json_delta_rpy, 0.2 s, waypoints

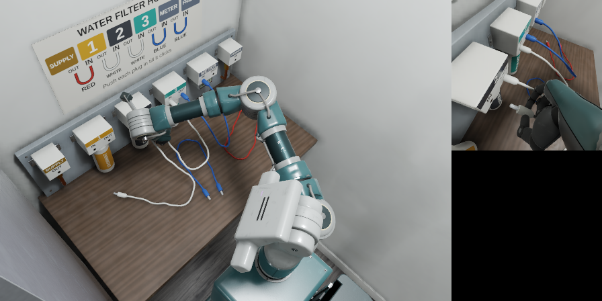R 622 -100 958, 34 23 -91, -5 -96 -26, 3, tips 19 34 106, 20 58 108, 7 45 62, -10 43 55, -22 42 51. Base. Camera 29 258 1916, 34 -45 -83, -71 -70 9

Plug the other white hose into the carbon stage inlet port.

{"arm": {"grip": 0.00, "thumb": {"thumb_x": 0.7, "thumb_y": 7.6, "thumb_z": -3.6}, "index": {"index_x": 0.9, "index_y": -8.3, "index_z": -4.5}, "middle": {"middle_x": 0.0, "middle_y": 0.0, "middle_z": -0.1}, "ring": {"ring_x": -0.2, "ring_y": 0.4, "ring_z": -0.2}, "little": {"little_x": 0.8, "little_y": -0.8, "little_z": 0.8}}, "base": {"forward": -0.1, "left": 0.0, "turn_left": 0.0}}
